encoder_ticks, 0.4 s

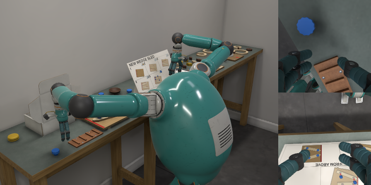R joints 136 119 -99 127 111 -99 -54, 318 -398 168, 0 0 -100, 0 100 0, 49, tips 0 -34 146, 12 32 147, -12 32 147. L joints 93 108 -77 113 -76 80 -2, 396 442 73, 0 0 -100, 89 -46 0, 43, tips 0 31 146, 12 -29 147, -12 -30 146. Torso joints 436. Base. Camera -727 1209 865, 59 -70 -40, -76 -64 0
3600,3398,921,3496,3311,924,1436,49,0,-34,146,12,32,147,-12,32,147,3104,3282,1169,3329,1185,2963,2028,43,0,31,146,12,-29,147,-12,-30,146,436,0,0,2048

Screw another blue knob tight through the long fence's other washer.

3600,3398,921,3496,3310,924,1436,49,0,-33,146,12,33,147,-12,33,147,3057,3329,1162,3262,1201,2941,2289,43,0,31,146,12,-29,147,-12,-30,146,436,0,0,2048
